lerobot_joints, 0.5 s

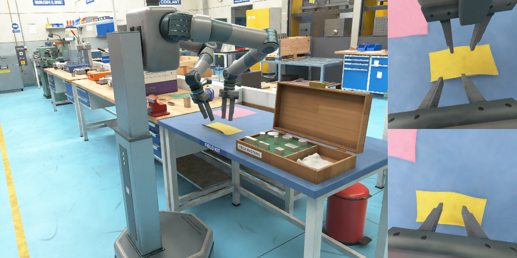R joints 81 16 -122 106 77 -60 -88, 448 -47 62, -12 0 -99, 2 -100 0, 56. L joints 75 -3 -132 127 -141 88 -32, 346 -7 74, 37 2 -93, 4 -100 -1, 54. Torso joints 918. Base. Camera -629 -1523 566, 48 83 -30, 86 -51 -5
{"right_j1.pos": 80.6, "right_j2.pos": 16.4, "right_j3.pos": -121.9, "right_j4.pos": 105.5, "right_j5.pos": 77.4, "right_j6.pos": -59.7, "right_j7.pos": -87.9, "right_grip.pos": 43, "left_j1.pos": 75.4, "left_j2.pos": -3.3, "left_j3.pos": -132.2, "left_j4.pos": 127.0, "left_j5.pos": -140.8, "left_j6.pos": 87.8, "left_j7.pos": -31.6, "left_grip.pos": 42, "t1.pos": 918.1, "forward.pos": 0.0, "left.pos": 0.0, "turn_left.pos": 0.0}

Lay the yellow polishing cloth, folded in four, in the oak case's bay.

{"right_j1.pos": 80.5, "right_j2.pos": 16.3, "right_j3.pos": -121.9, "right_j4.pos": 105.7, "right_j5.pos": 76.9, "right_j6.pos": -59.5, "right_j7.pos": -88.1, "right_grip.pos": 43, "left_j1.pos": 74.4, "left_j2.pos": -6.8, "left_j3.pos": -130.2, "left_j4.pos": 120.7, "left_j5.pos": -138.6, "left_j6.pos": 85.6, "left_j7.pos": -34.5, "left_grip.pos": 42, "t1.pos": 918.1, "forward.pos": 0.0, "left.pos": 0.0, "turn_left.pos": 0.0}
